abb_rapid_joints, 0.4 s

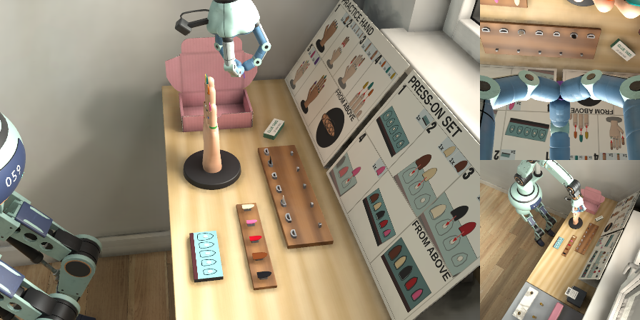R joints -6 17 92 1 51 -72, 531 63 287, 17 5 -98, 21 97 9, 3, tips 0 -9 133, 8 4 132, -9 5 132. Torso joints 228. Camera 586 -786 747, -5 78 -62, 100 8 2
MoveAbsJ [-6.0,17.4,91.6,1.1,51.3,-72.1], vmax, fine, tool0;
g_MoveTo 2.8;
Set_thumb [0.0,-8.7,132.5];
Set_index [7.9,4.4,132.4];
Set_middle [-9.1,5.1,132.5];
Set_torso [227.7];

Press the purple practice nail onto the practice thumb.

MoveAbsJ [-13.7,11.4,100.8,-2.1,48.4,-62.8], vmax, fine, tool0;
g_MoveTo 0.7;
Set_thumb [0.0,-8.0,132.1];
Set_index [6.3,4.2,131.5];
Set_middle [-7.9,4.4,131.7];
